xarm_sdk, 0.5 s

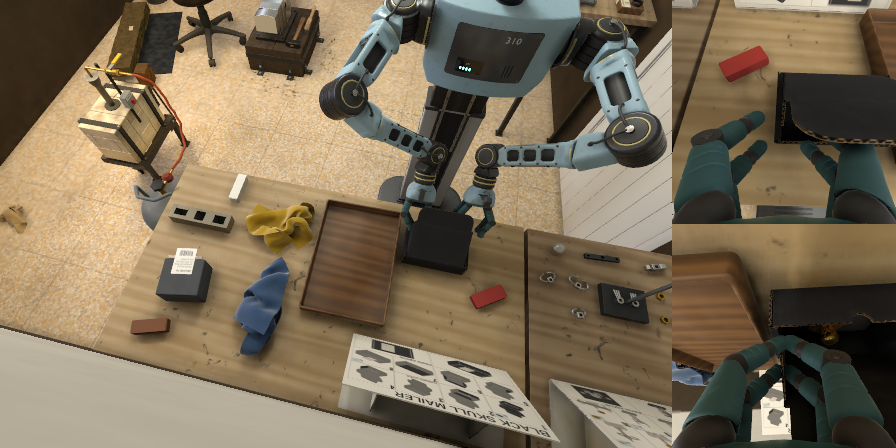R 433 -81 85, 65 1 -76, 2 100 3, 0, tips 18 -3 130, 19 6 131, -19 5 130, -19 -7 131. L 415 82 94, 64 2 -77, 3 -100 1, 38, tips 18 27 131, 19 -28 131, -19 -27 131, -19 27 131. Base. Camera 969 -183 1054, -44 -12 -89, -24 97 -1
right.set_servo_cartesian([433.3, -81.1, 84.7, 177.9, 40.4, 177.7])
right.set_gripper_position(0)
right.move_thumb(18.5, -2.6, 129.7)
right.move_index(18.6, 6.3, 130.8)
right.move_middle(-18.6, 5.0, 129.9)
right.move_ring(-18.6, -7.0, 130.9)
left.set_servo_cartesian([414.8, 81.9, 94.5, 179.4, -40.0, 2.3])
left.set_gripper_position(292)
left.move_thumb(18.4, 26.8, 131.0)
left.move_index(18.6, -27.7, 131.0)
left.move_middle(-18.6, -27.0, 131.2)
left.move_ring(-18.6, 26.8, 131.2)
base.move(0.0, 0.0, 0.0)

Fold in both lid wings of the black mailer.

right.set_servo_cartesian([433.0, -81.2, 83.2, 178.2, 40.0, 178.0])
right.set_gripper_position(3)
right.move_thumb(18.5, 24.8, 109.9)
right.move_index(18.6, -32.5, 96.2)
right.move_middle(-18.6, -33.1, 96.4)
right.move_ring(-18.6, 34.3, 95.3)
left.set_servo_cartesian([400.8, 97.1, 105.1, 180.0, -39.5, 1.2])
left.set_gripper_position(293)
left.move_thumb(18.4, 27.3, 130.9)
left.move_index(18.6, -28.2, 131.0)
left.move_middle(-18.6, -26.7, 131.1)
left.move_ring(-18.6, 26.2, 131.2)
base.move(0.0, -0.1, 0.0)
